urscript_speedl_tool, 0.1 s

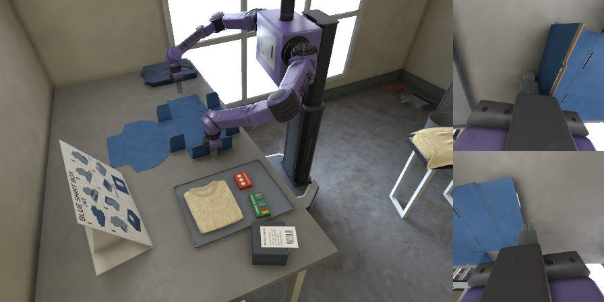R -314 838 1494, 4 100 -8, -38 9 92, 0. L -99 881 973, -5 99 13, -38 -14 92, 0. Base. Camera 894, -3 66 75, 100 5 0

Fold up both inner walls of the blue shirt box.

speedl(in_tool([0.000, 0.000, 0.000, 0.00, 0.00, 0.00]), a=5) # right
rq_move(241) # right
speedl(in_tool([0.000, 0.000, 0.000, 0.00, 0.00, 0.00]), a=5) # left
rq_move(255) # left
set_base([0.000, 0.000, 0.00])
